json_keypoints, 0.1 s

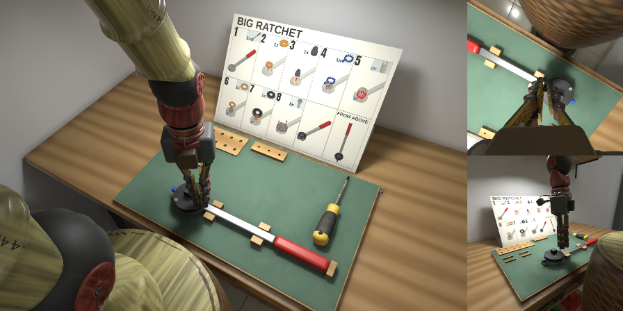R 315 36 83, -8 -4 -100, -49 87 0, 7. Camera 18 -244 654, 56 35 -75, 47 -88 -6
{"arm": {"points": [324.0, 41.4, 202.2, 321.6, 24.5, 82.6, 308.2, 48.2, 82.7]}}

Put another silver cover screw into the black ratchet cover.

{"arm": {"points": [325.1, 42.5, 198.8, 320.9, 28.5, 79.3, 310.9, 46.2, 79.3]}}
